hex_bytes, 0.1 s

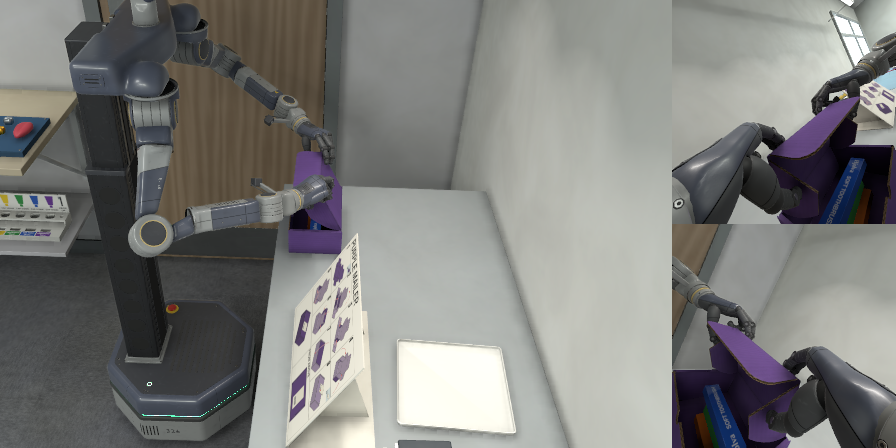R -9 1015 1490, 30 77 57, 63 -61 49, 54, tips 16 13 124, 23 81 125, 6 81 125, -10 40 67, -21 39 60. L -7 1015 1675, 29 77 -57, -62 61 50, 55, tips 16 -12 124, 24 -82 125, 7 -82 126, -10 -40 66, -21 -39 59. Base. Camera 2001, 2 60 80, 100 -4 0

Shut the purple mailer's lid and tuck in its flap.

82B7A881777879E78271D8008008008008008008008008008008008008008008008308518158867A087D70F800800800800800800800800800800800800800800800800800800
